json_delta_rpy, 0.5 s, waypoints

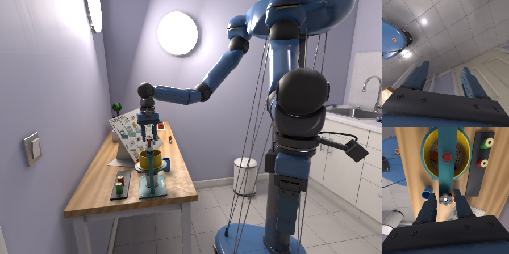R 618 23 210, 0 -1 -100, 98 20 0, 39. L 377 737 263, 0 0 -100, 65 76 0, 71. Base. Camera 622 1057 526, -19 -95 -25, -98 20 -2

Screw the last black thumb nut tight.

{"right": {"position": {"x": -0.1, "y": -0.3, "z": 0.2}, "rotation": {"roll": 0.5, "pitch": 0.1, "yaw": 60.8}}, "left": {"position": {"x": 0.1, "y": 0.1, "z": -0.2}}, "base": {"forward": -0.1, "left": 0.2, "turn_left": 0.0}}
